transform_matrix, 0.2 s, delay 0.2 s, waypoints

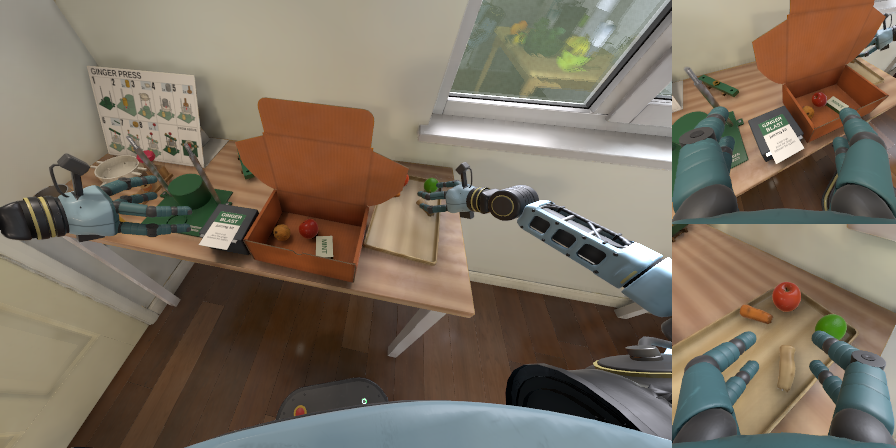R 578 -365 75, 75 30 -59, 37 -93 0, 57, tips 19 -36 131, 19 37 131, -19 38 131, -19 -37 131. L 484 269 236, 58 -64 -50, -74 -67 0, 112, tips 19 66 131, 19 -66 131, -19 -66 131, -19 66 131. Base. Camera 127 -11 566, 62 -9 -78, -15 -99 0
right matrix: 0.551 0.367 0.749 0.578 0.218 -0.930 0.295 -0.365 0.806 0.001 -0.593 0.075; gripper: 0.057; thumb: 0.019 -0.036 0.131; index: 0.019 0.037 0.131; middle: -0.019 0.038 0.131; ring: -0.019 -0.037 0.131
left matrix: 0.335 -0.742 0.581 0.484 -0.374 -0.670 -0.641 0.269 0.865 -0.003 -0.502 0.236; gripper: 0.112; thumb: 0.019 0.066 0.131; index: 0.019 -0.066 0.131; middle: -0.019 -0.066 0.131; ring: -0.019 0.066 0.131
base: 0.000 0.000 0.000

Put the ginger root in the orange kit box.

right matrix: 0.552 0.366 0.749 0.593 0.217 -0.930 0.295 -0.362 0.805 0.000 -0.593 0.050; gripper: 0.042; thumb: 0.019 -0.029 0.131; index: 0.019 0.029 0.131; middle: -0.019 0.030 0.131; ring: -0.019 -0.030 0.131
left matrix: 0.329 -0.741 0.585 0.485 -0.377 -0.672 -0.638 0.269 0.866 -0.010 -0.500 0.236
